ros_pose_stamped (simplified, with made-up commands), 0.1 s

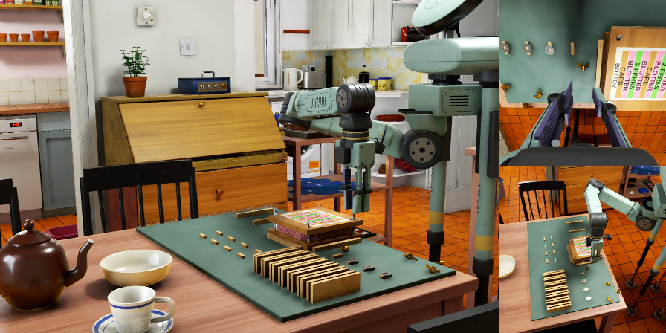R 505 263 876, 0 0 -100, 39 -92 0, 33. Base. Camera 946 1600 1199, -14 -98 -16, -99 15 -2
pose: {position: {x: 0.5050, y: 0.2631, z: 0.8755}, orientation: {x: -0.980, y: -0.199, z: 0.001, w: 0.000}}
gripper: {position: 0.0329}
base: {forward: 0.0000, left: 0.0000, turn_left: 0.000}

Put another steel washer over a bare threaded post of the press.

pose: {position: {x: 0.5247, y: 0.3207, z: 0.8725}, orientation: {x: -0.980, y: -0.199, z: -0.003, w: 0.002}}
